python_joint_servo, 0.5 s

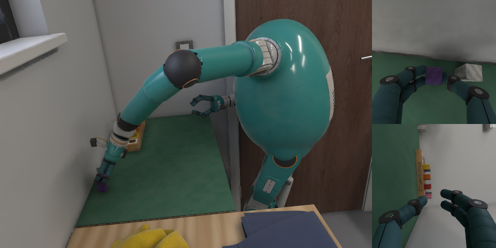R joints -13 11 -23 122 73 -20 -69, 367 -28 889, 75 66 2, -2 -1 100, 23, tips 0 -20 146, 12 19 147, -12 20 147. L joints 75 93 -101 99 -127 36 -10, 481 553 856, 48 26 -84, 48 -88 1, 23, tips 0 20 146, 12 -20 146, -12 -20 147. Torso joints 483. Base. Camera -184 1209 1415, 40 -82 -41, -91 -40 -10
right.servo_j([-0.218, 0.199, -0.400, 2.121, 1.274, -0.356, -1.197])
right.gripper.move(0.023)
right.move_thumb(0.000, -0.020, 0.146)
right.move_index(0.012, 0.019, 0.147)
right.move_middle(-0.012, 0.020, 0.147)
left.servo_j([1.314, 1.626, -1.767, 1.733, -2.213, 0.622, -0.169])
left.gripper.move(0.023)
left.move_thumb(0.000, 0.020, 0.146)
left.move_index(0.012, -0.020, 0.146)
left.move_middle(-0.012, -0.020, 0.147)
torso.move(0.483)
base.move(0.000, 0.000, 0.000)

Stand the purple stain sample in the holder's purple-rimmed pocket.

right.move_thumb(0.000, -0.021, 0.146)
right.move_index(0.012, 0.020, 0.147)
left.servo_j([1.359, 1.676, -1.748, 1.771, -2.141, 0.665, -0.245])
left.gripper.move(0.008)
left.move_thumb(0.000, 0.007, 0.141)
left.move_index(0.012, -0.010, 0.144)
left.move_middle(-0.012, -0.008, 0.143)
